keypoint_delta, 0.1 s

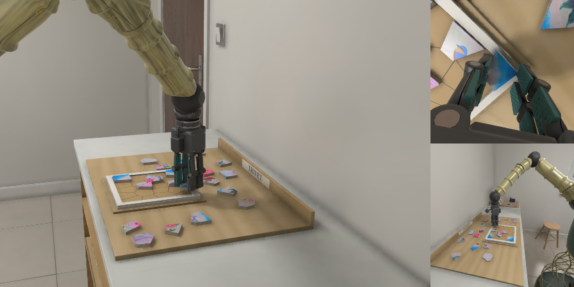R -64 479 1221, 1 100 0, 73 -1 -68, 38. Camera 1342, 0 29 96, 100 -2 0

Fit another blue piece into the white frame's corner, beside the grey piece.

R492503496499499492498499505
